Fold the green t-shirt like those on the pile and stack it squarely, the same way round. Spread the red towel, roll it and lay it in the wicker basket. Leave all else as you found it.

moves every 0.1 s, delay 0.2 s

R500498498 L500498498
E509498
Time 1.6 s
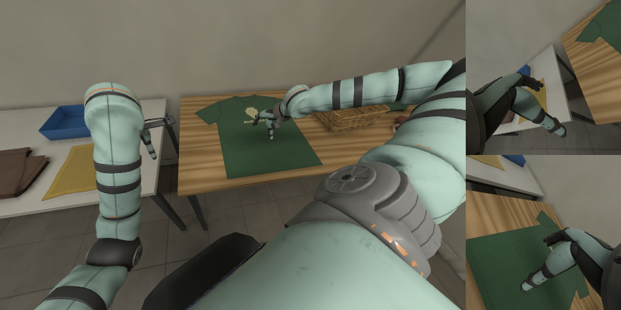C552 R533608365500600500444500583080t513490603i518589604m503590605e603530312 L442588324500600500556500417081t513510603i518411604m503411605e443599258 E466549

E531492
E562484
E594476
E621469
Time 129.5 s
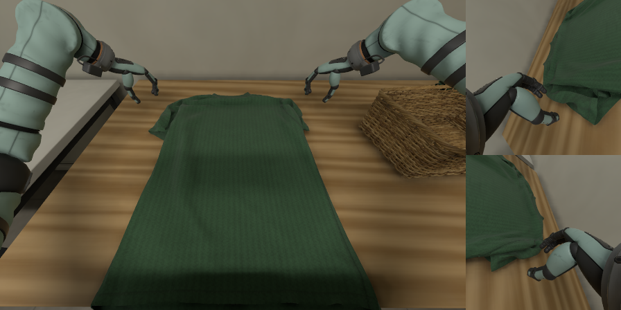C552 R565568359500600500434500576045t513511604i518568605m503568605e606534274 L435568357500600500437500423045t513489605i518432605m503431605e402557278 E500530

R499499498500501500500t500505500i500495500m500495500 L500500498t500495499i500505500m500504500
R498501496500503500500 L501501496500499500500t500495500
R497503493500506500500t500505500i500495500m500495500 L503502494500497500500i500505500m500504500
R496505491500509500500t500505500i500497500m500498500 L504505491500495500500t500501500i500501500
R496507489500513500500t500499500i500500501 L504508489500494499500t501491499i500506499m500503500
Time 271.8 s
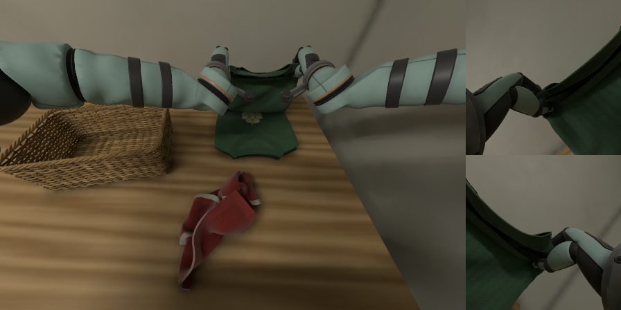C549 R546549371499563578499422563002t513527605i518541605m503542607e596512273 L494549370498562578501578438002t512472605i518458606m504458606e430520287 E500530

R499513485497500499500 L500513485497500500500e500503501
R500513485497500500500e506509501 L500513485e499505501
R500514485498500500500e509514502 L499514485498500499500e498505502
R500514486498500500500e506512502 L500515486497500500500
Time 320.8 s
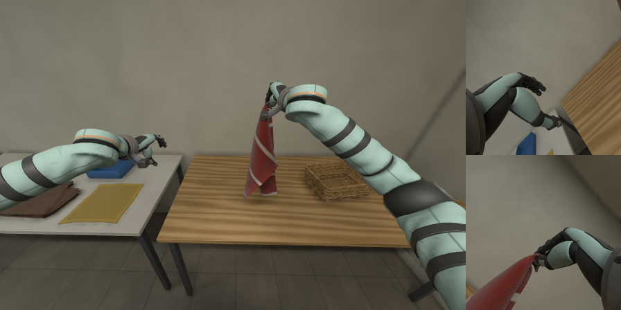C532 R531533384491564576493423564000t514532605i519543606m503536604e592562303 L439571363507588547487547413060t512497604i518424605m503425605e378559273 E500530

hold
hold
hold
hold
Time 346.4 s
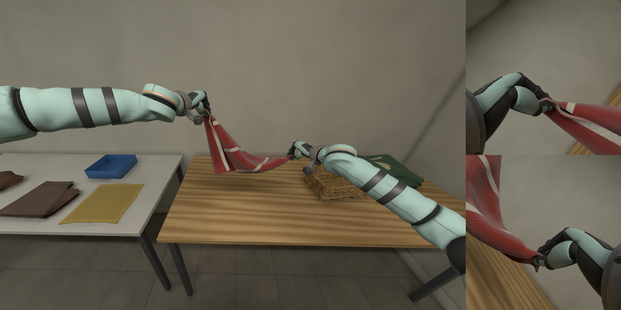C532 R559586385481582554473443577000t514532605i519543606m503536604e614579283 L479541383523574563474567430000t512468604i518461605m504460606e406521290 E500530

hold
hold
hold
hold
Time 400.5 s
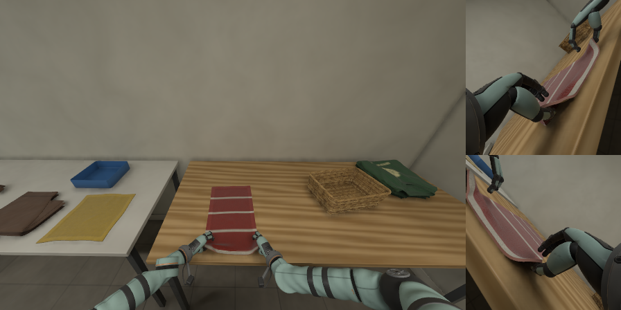C532 R527678348480582554472443577024t513520604i518558605m503558605e594609281 L474678348535582545450558435025t513479604i518442605m503442605e411625258 E500530

R506498487 L490498487
R507497485 L489498485
R508496484 L489497485
R508495485 L489495485
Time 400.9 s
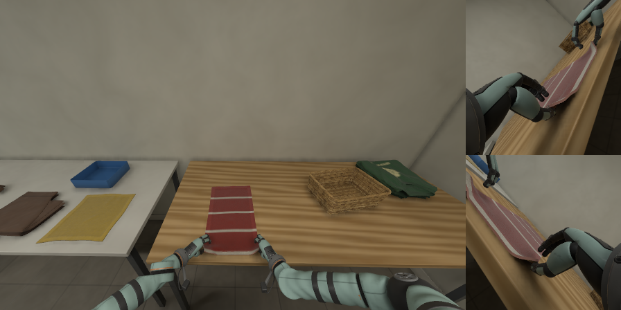C532 R529678344480582554472443577024t513520604i518558605m503558605e597609278 L471678344535582545450557435025t513479604i518442605m503442605e407625254 E500530

R506491488 L491490487
R504485490 L493485490
R503482492 L495483492
R502482494 L496482493
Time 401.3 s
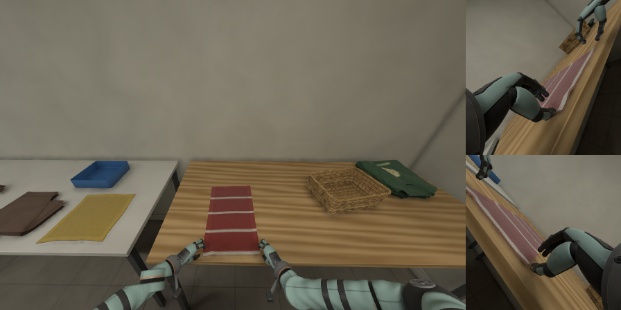C531 R532676338480582554472443577024t513520604i518558605m503558605e602608276 L466676338535582546450558435025t513479604i518442605m503442605e402623249 E500530

R502483495 L497483495
R502485496 L498485496
R501489497 L499489497
R500493498 L500493498
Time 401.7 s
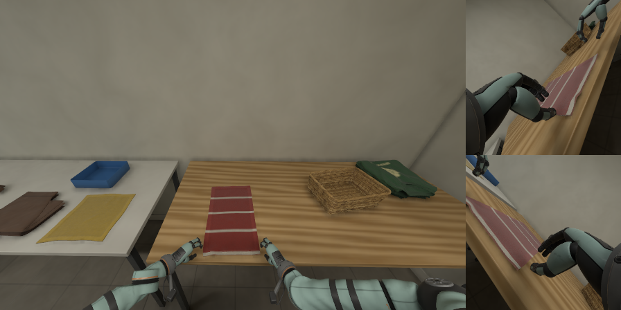C531 R534669336481582554472443577024t513520604i518558605m503558605e607604275 L464669335535582545450557435025t513479604i518442605m503442605e396620247 E500530

L500496499
R500498499
hold
hold
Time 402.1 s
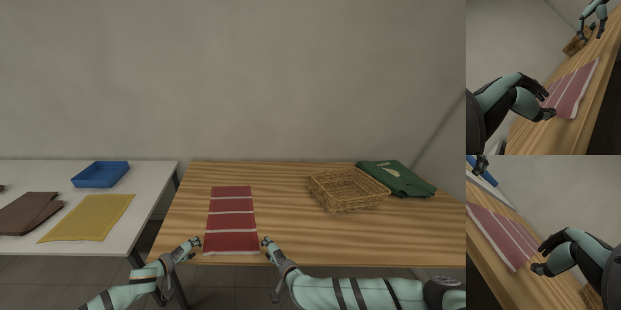C531 R534666335480582554472443577024t513520604i518558605m503558605e608602275 L464666335535582545450558435025t513479604i518442605m503442605e394619246 E500530

R498499502t500502500i500498500m500497500 L502498502499500501500t500497500i500501501m500503500
R496499505499500500500t500504500i500496500m500495500 L504498505499499501500t500495500i500504501m500505500
R493498510497500499500t500504500i500496500m500495500 L507499510498498501500i500504500m500505500
R490498514496500498500t500504500i500496500m500495500 L510499514496497502500t500496500i500507500m500506500
R488500518495500498500t500504500i500496500m500495500 L513499518495495504500t500496500i500506500m500506500
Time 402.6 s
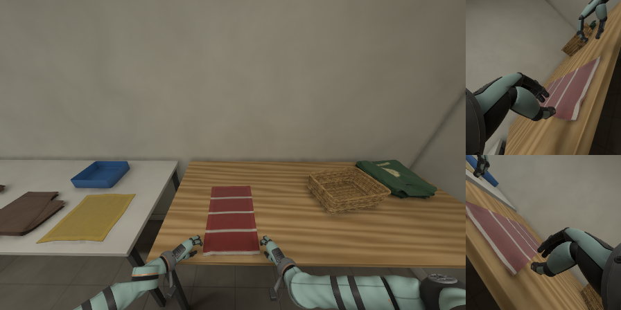C531 R532666337481583553472444578019t513523604i518555605m503554605e607602276 L465666337534583545450556434019t513476604i518444606m503445605e394618248 E500530

R486500521494500498500t500504500i500495500m500496500 L515500521495494504500t500496500i500506500
R486501521493500497500t500504500i500495500 L515501521494494504500t500496500
R487502520492500497500t500504500 L515503520493494505500t501493498i500506498m500503499e517497529
R489507518494500498500t500503499i500498499m500498499 L513507518495495504500t500499500i500501500m500501500e518499524
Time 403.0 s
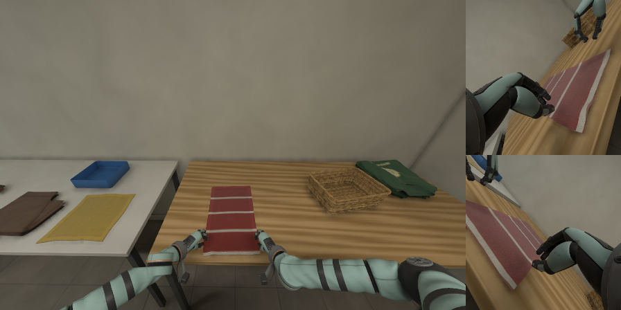C532 R527667345483587546470451582009t513527604i518550605m503549605e601601283 L471667345527588540453548426008t513472604i518451606m503452606e399618257 E500530

R491512516t501511496i500493497m500495498 L511512515t500500501e519503516
R494515511t500501500i500499500m500499500 L508515510t499501501m500499500
R496515505t500506498i500496499m500499499 L504515506
R498511502t501511496i499492497m500497499 L502511502
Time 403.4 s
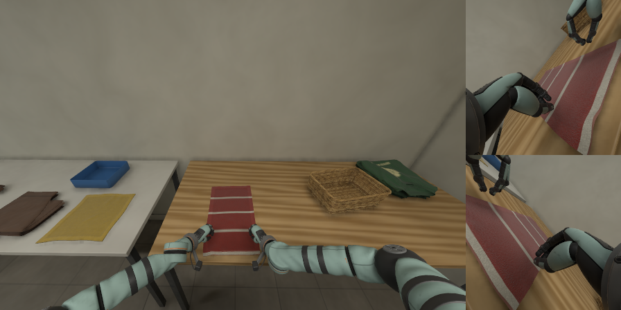C532 R522672353485591539469458585000t513535602i518544604m503545604e593600289 L476672353521591536455542421004t513469605i518453606m503453605e407618267 E500530

R500506500t499497502i500503501m500502501 L501506500
R500502499t500495502 L500502499
hold
hold
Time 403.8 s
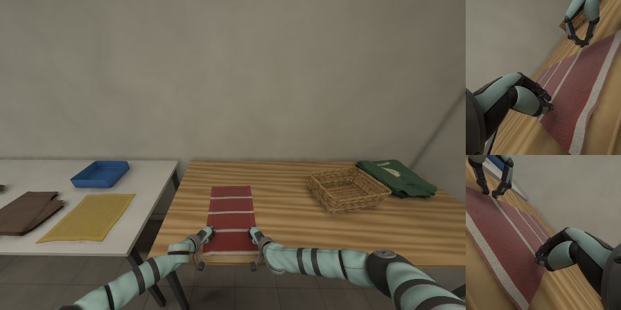C532 R522676354486591539469458585000t512535603i518545605m503545604e589604288 L477676354521591536455542421004t512469605i518452606m503452605e412620268 E500530

hold
hold
hold
L500498500
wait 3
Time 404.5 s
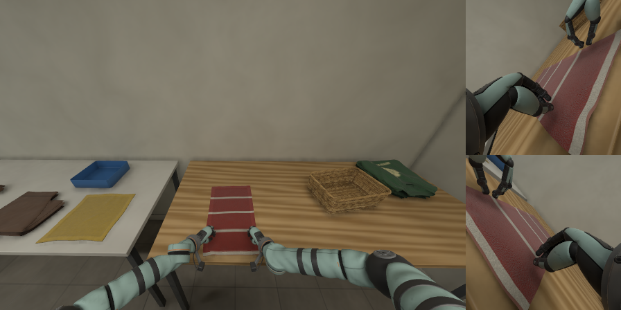C532 R522677354486591540469458585003t513531604i518548605m503547605e589604288 L477676354521591536455542421004t512469605i518452606m503452605e412621268 E500530

R500500499 L500500499
R500502499 L500502499
R500504499 L500503499
R500504499 L501504499
R500504499 L501504499
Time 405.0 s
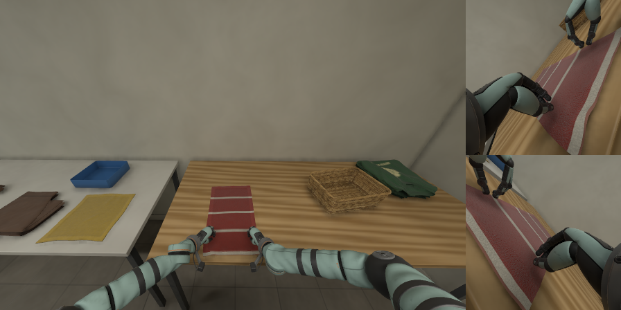C532 R521678354486591540469458585003t513531604i518548605m503547605e588604288 L477678354521591536455542421004t512469605i518452606m503452605e412621268 E500530

R500504499 L500504499
R500504499 L500504499
R500504499 L500504499
R500504499 L500504499
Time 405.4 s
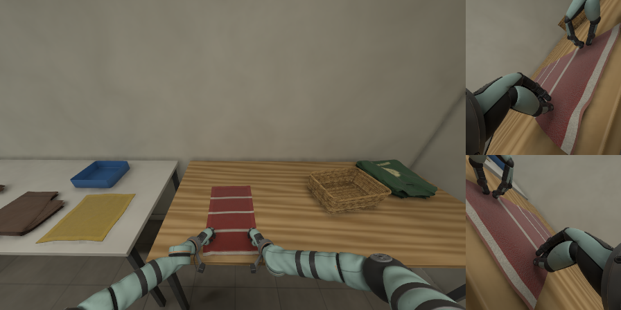C532 R521680354486591540469458585003t513531604i518548605m503547605e587606287 L477680354521591536455542421004t512469605i518452606m503452605e414622267 E500530

R500504499 L500504499
R500505499 L500505499
R500498500t500497501 L500498500t501502500
Rt500495502 Lt501504501
